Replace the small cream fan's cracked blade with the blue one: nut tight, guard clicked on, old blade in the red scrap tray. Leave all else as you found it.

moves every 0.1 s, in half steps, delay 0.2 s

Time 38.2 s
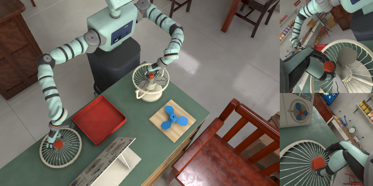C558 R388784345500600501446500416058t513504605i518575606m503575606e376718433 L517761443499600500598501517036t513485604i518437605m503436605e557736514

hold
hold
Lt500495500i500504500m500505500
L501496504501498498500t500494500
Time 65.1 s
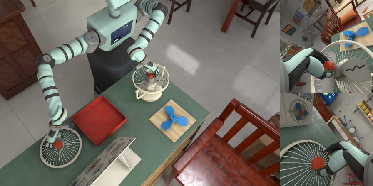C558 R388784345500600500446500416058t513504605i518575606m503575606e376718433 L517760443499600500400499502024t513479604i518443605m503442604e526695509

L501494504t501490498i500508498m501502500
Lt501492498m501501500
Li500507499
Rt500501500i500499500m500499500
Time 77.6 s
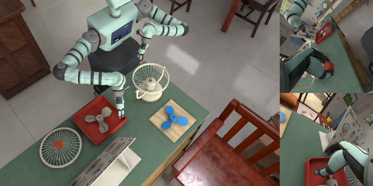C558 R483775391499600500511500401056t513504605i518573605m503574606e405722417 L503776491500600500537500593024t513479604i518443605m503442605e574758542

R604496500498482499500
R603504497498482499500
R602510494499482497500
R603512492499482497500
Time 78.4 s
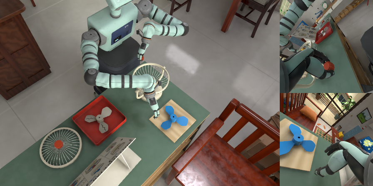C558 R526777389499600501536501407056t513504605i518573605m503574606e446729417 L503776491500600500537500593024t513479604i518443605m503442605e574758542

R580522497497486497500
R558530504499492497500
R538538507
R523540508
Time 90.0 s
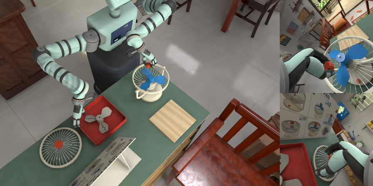C558 R417768367499600501469500405058t512504605i518574606m503575606e370714441 L514751454500600501403500525024t513479604i518443606m503442604e536691516

R422534444497522501500 L512508460498478499500
R425534443497520501500 L515516459500482500500
R427534444498520499500 L511518474
R432530448498520499500 L502516494498498499500
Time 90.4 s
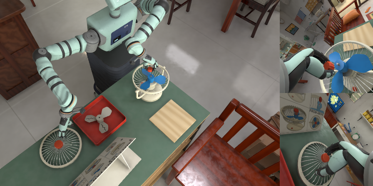C558 R397777353500600501453500412058t512504605i518574606m503575606e372715438 L516754444500600501400500504024t513479604i518443606m503442604e528695509

R458516470497512501500 L501510504
R488502493 L500506506
hold
hold
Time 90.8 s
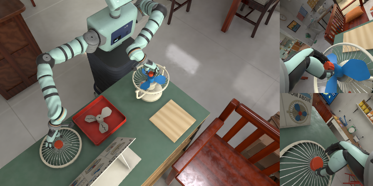C558 R387782345500600500445500417058t512504605i518574606m503575606e376718434 L517757442500600500400500503024t513479604i518443606m503442604e528696508

hold
hold
hold
hold
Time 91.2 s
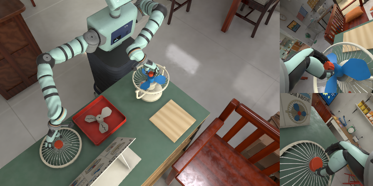C558 R387782345500600500445500416058t512504605i518574606m503575606e376718434 L517757443500600500400500503024t513479604i518443606m503442604e528697508

Lt500488497
hold
hold
hold
hold
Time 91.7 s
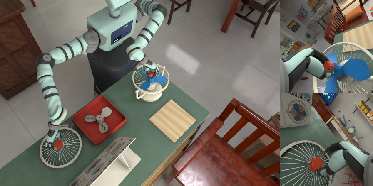C558 R387782345500600500445500416058t512504605i518574606m503575606e376718434 L517757443500600500400500503024t512479604i518443606m503442604e528697508

hold
R502496505
hold
hold
hold
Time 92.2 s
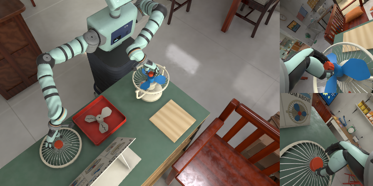C558 R388782345500600500445500416058t512504605i518574606m503575606e376718434 L517757443500600500400500503024t512479604i518443606m503442604e528697508

L501504503
L503510503
L501510504
L501506504
L501502504
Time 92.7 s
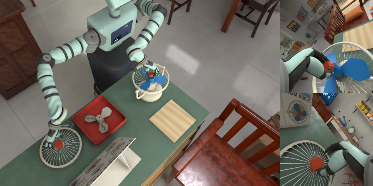C558 R388782345500600500445500416058t512504605i518574606m503575606e376718434 L517759443500600500400500503024t512479604i518443606m503442604e528697508

hold
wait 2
L499498502
L499500502
L501504504500502500500
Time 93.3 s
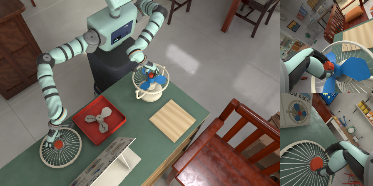C558 R388782345500600500445500416058t512504605i518574606m503575606e376718434 L517760443500600500400500503024t512479604i518443606m503442604e528698508

L501504504
L499500504500502500500
L499500504500526500500
L499502504500570500500
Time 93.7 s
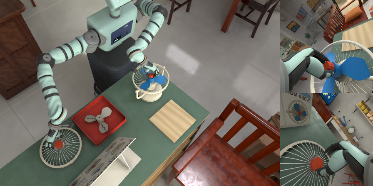C558 R388782345500600500445500416058t512504605i518574606m503575606e376718434 L517761443500600500400500504024t512479604i518443606m503442604e528698508

L498502506502600501500e604544529
L499500508501610503500
L500500506499610502500
L500500506499610502500
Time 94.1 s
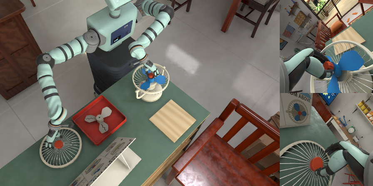C558 R388782345500600500445500416058t512504605i518574606m503575606e376718434 L517761443500600501417500556023t513478604i518443606m503442604e548706514

L502500507499610502500
L502500507500610500500
L502500507500610500500
L502500505499610502500
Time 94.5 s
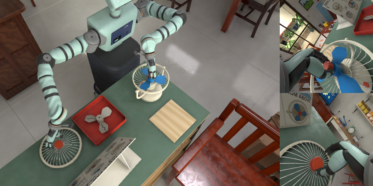C558 R388782345500600500445500416058t512504605i518574606m503575606e376718434 L517761443500600501486499599023t513478604i518443606m503442604e565723523

L504500506499610502500
L504500506499610502500
L505500504501610503500t498490497
L503500503502610501500
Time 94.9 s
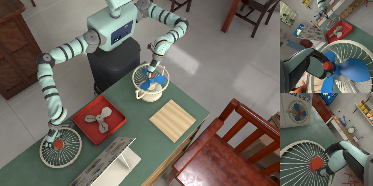C558 R388782345500600500445500416058t512504605i518574606m503575606e376718434 L517761444501600500564499577023t513477604i518443606m503441604e565736522

L503500503499586502500
L501500503499542502500
hold
hold
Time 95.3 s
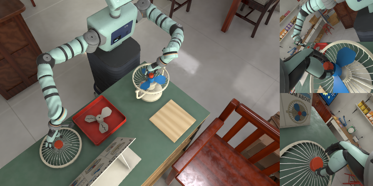C558 R388782345500600500445500416058t512504605i518574606m503575606e376718434 L517761444499600500598501519023t513478604i518443606m503442604e557737513

hold
Lt500495499i500505499m500502500
Lt501500500i500500501m500501500
L501500503501498498500t500501500i500499500m500499500
L501500503501490498500t500501500i500498500m500498500
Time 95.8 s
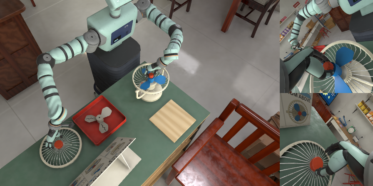C558 R388782345500600500445500416058t512504605i518574606m503575606e376718434 L517761444500600500598500517025t513479604i518442606m503441605e557737513

L501498503498452499500t499502500i500498499m500497500
L499498502498412499500t500503500i500497500m500497500
L501498504498394499500t500504500i499497500m500497500e544492548
L498496506497390501500t500503500i500496500m500499500
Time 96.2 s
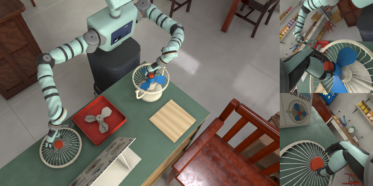C558 R388782345500600500445500416058t512504605i518574606m503575606e376718434 L517762443501600501586499551029t512481604i518439606m503438605e563737519

L497494503497390501500
L497496501497392501500
L497496501498392499500t500501500
L497496501500390500500
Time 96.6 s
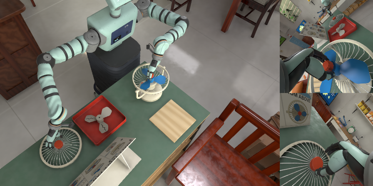C558 R388782345500600500445500416058t512504605i518574606m503575606e376717434 L517762444500600501520499598034t512483604i518436606m503437605e567727525

L499496502498390499500i500501499m500499500
L499494502498392499500
L500494500499392497500t501501501
L502496501501390498500
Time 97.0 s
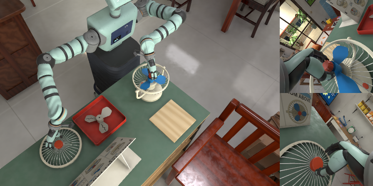C558 R388782345500600500445500416058t512504605i518574606m503575606e376717433 L517762443499600500441499581035t512484604i518437605m503436605e554709518

L501496503501390498500
L501494503501398498500
L499492504501438498500
L499494504501478498500
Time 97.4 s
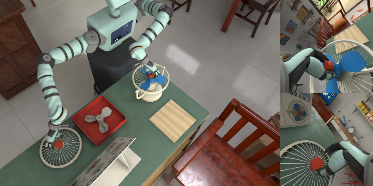C558 R388782345500600500445500416058t512504605i518574606m503575606e376717434 L518762443499600500401499512036t513485605i518437605m503436605e531698509

L501496504
hold
hold
hold
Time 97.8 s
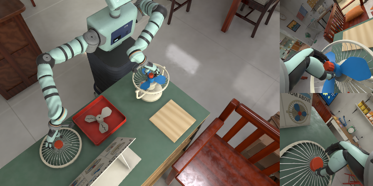C558 R388782345500600500445500416058t512504605i518574606m503575606e376717434 L517761443500600500400500502036t513485605i518437605m503436605e528697508

L497496503500502500500t500494500i500504501m500504501
L499494504
L501494503500502500500t500494499i500504500m500505500
Lt500494500i500506500m500506500
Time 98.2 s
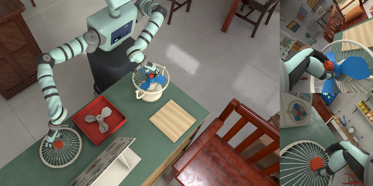C558 R388782345500600500445500416058t512504605i518574606m503575606e376717434 L517761443500600500400500503029t513481605i518439606m503439606e528697508

L499496504500502500500t500499500i500506500m500506500
L499496504500510500500i500501500m500503500e515510501
L499498504500548500500t500494499i500503499m500501499
L499498504499588502500t500489497i499506498m500503498
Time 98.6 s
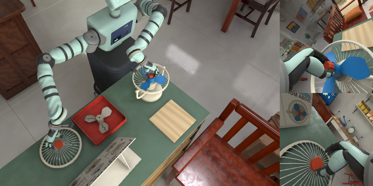C558 R388782345500600500445500416058t512504605i518574606m503575606e376717434 L517761443500600501400500507025t513480605i518442606m503443606e529698508

L500498506499606502500t500486496i499509497m501504498
L500498506499608502500m501505498
L499498504499608502500t499489497
L501498504499608502500
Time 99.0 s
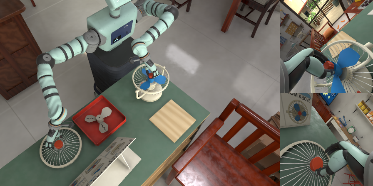C558 R388782345500600500445500416058t512504605i518574606m503575606e376717434 L517761443500600501440500580023t514478604i517442605m503442605e551706516

L500496506500608500500i500508498
L500498506500610500500
L501498504501610503500e527586514
L502496505501608503500
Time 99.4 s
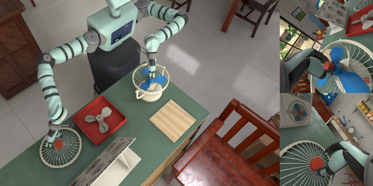C558 R388782345500600500445500416058t512504605i518574606m503575606e376717434 L517761443501600500508499600023t513478604i518443605m503442605e566724524

L502498505501608503500
L501498503501610503500
L501496503499610502500
L501496503499602502500
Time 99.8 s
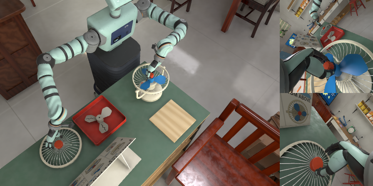C558 R388782345500600500445500416058t512504605i518574606m503575606e376717434 L517761444500600500585499553023t513478604i518443605m503442605e564737521

L499496504500562500500
L499496504501522498500
L499496504501504498500
hold
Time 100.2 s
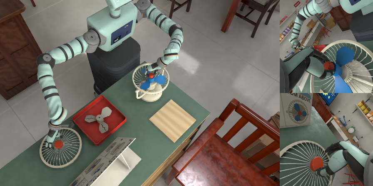C558 R388782345500600500445500416058t512504605i518574606m503575606e376717434 L517761444500600500599500516023t513478604i518443605m504443605e557737513

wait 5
Lt500494498i500504499m500502499
L499496504500498500500t500499500i500501500m500501500
Lt500501500i500499500m500499500
L501496504500490500500t500501500i500498500m500498500
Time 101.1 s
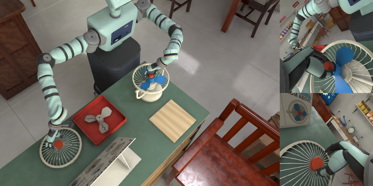C558 R388782345500600500445500416058t512504605i518574606m503575606e376717434 L517761444500600500599500517024t513479604i518443605m503443605e556737513

L501496504500452500500t500501500i500497500m500497500
L499496504500412500500t500502500i500497500m500497500
L498496506498394499500t500504500i500496500m500496500
L498496506498390499500e534470540
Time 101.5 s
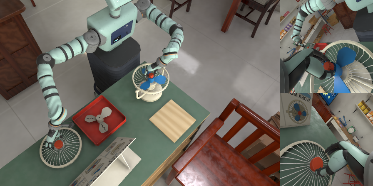C558 R388782345500600500445500416058t512504605i518574606m503575606e376717434 L517761444501600501586499551029t513481605i518440605m503440605e562737519

L497496503497390501500m500498500
L497496501497392501500
L498496499498392499500
R499496502 L498496499498392499500
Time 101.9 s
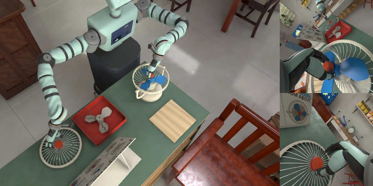C558 R388782345500600500445500416058t512504605i518574606m503575606e376718434 L517761444501600501530499596035t513485605i518437605m503437605e567726525

L499496502498390499500
L501496503498390499500i499499500
L501494503499392497500t499500500
L499494502501392498500
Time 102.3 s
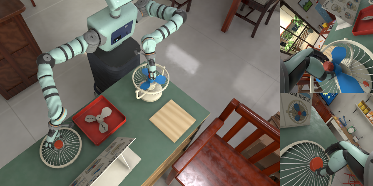C558 R388782345500600500445500416058t512504605i518574606m503575606e376718433 L517761443499600500441499580035t513485605i518437605m503437605e554708518

L499496502501390498500
L501494503501396498500
L499492502501436498500
L499494504
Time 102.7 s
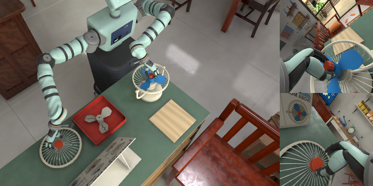C558 R387782345500600500445500416058t512504605i518574606m503575606e376718433 L517761443500600500402500521036t512485605i517436605m503437605e530697509

hold
hold
hold
hold
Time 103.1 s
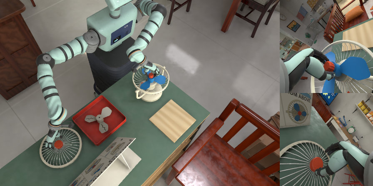C558 R388782345500600500445500416058t512504605i518574606m503575606e376718434 L517761443500600500400500503036t512485605i517436605m503437605e527697508

hold
L499500502
hold
hold
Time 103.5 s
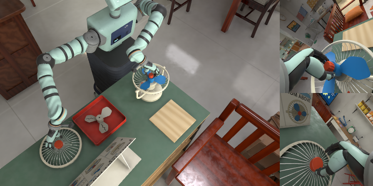C558 R387782345500600500445500416058t512504605i518574606m503575606e376718434 L517761443500600500400500503036t512485605i517436605m503437605e527697508

hold
Lt500494500i500505500m500505500
L501496503
L501496503500502500500t500495500i500505500m500505500
Lt500495500i500505500m500505500
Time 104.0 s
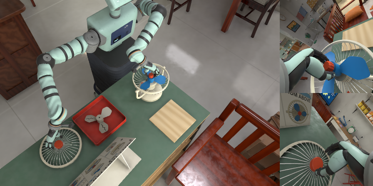C558 R388782345500600500445500416058t512504605i518574606m503575606e376718434 L517761443500600500400500503031t512482605i517439605m503439605e527697508

L501498504498502499500t501500500i500502500m500501500
L501498504498510499500t501496499m500501499
L499498504500548500500t501491498i500504499m500502499e555516513
L499498504501588503500t500488497i500506498m500503499
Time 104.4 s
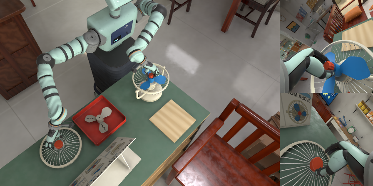C558 R388782345500600500445500416058t512504605i518574606m503575606e376718434 L517761443501600500400501505026t513481605i517442606m503442606e528697508

L501498504501606503500i500508498m500504499
L501498504499608502500
L499498504499608502500
L498498506499610502500
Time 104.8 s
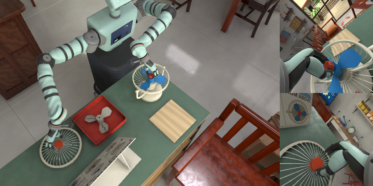C558 R388782345500600500445500416058t512504605i518574606m503575606e376718433 L517761443500600501424499565024t513478604i517442605m503442605e551706516

L500498506499610502500
L501498504500608500500
L501498504500608500500
L501498504501610503500
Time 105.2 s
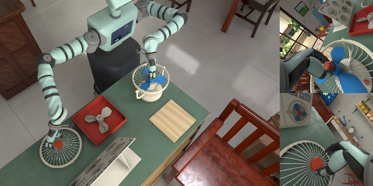C558 R388782345500600500445500416058t512504605i518574606m503575606e376718434 L517761443501600501498499600024t513478604i517442605m503442605e566724524

L501498503501608503500
L501498503501608503500
L501498504499610502500
L501498504499602502500
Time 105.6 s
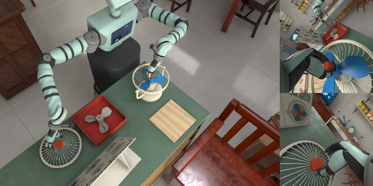C558 R388782345500600500445500416058t512504605i518574606m503575606e376718434 L517761444501600501572499570024t513478604i518442605m503442605e564736521

L499496504500564500500
L499496504
hold
hold
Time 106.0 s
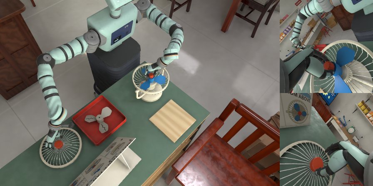C558 R388782345500600500445500416058t512504605i518574606m503575606e376718434 L517761443499600500599501517024t513479604i518442605m503443605e557737513

Lt499492498i500505499m501502499
Lt500497500i500502500m500501500
L499496504500498500500t500501500i500499500m500499500
L501496504500490500500t500501500i500499500m500499500
L501498504501452498500t500501500i500498500m500498500
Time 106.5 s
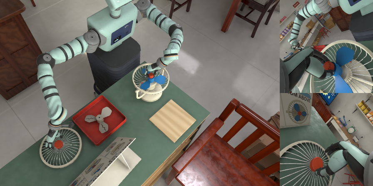C558 R388782345500600500445500416058t512504605i518574606m503575606e376718434 L517761444500600500598500517025t513480605i518442605m503442605e557736513

L499498504501410498500t500502500i500497500m500497500
L499496504498394499500t501504500i500496500m500496500
L499496504497392501500e533470539
L497496503497392501500m500498500
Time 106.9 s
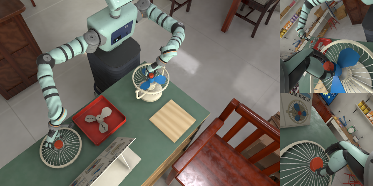C558 R388782345500600500445500416058t512504605i518574606m503575606e376718434 L517761444501600501580498560030t513482605i518439605m503439605e565734522

L497498501498390499500t500501500
L497496501498390499500
L497496501498392499500
L500496500498392499500
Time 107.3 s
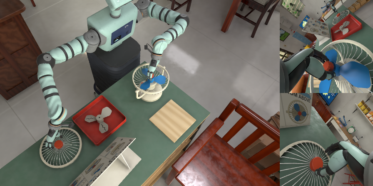C558 R388782345500600500445500416058t512504605i518574606m503575606e376718433 L517761443500600501509499600035t513485605i518437605m503437605e565720524

L502494501499390497500
L501494503499390497500
L501496503499390497500
L501494503501390496500
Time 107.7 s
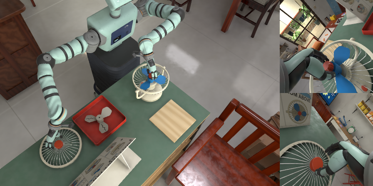C558 R388782345500600500445500416058t512504605i518574606m503575606e376718433 L517761443499600500433499574036t513485605i518437605m503437605e548703515

L501494503501398496500
L499494502501438498500
hold
hold
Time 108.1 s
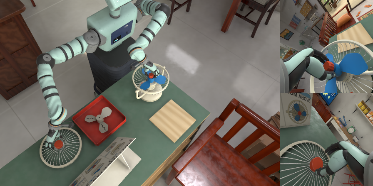C558 R387782345500600500445500416058t512504605i518574606m503575606e376718434 L517761443500600500400500507036t513485605i518437605m503437605e527697508

L501496504500500500500
L499496504
Lt499497500i500503500m500503500
Lt500494500i500505500m500505500
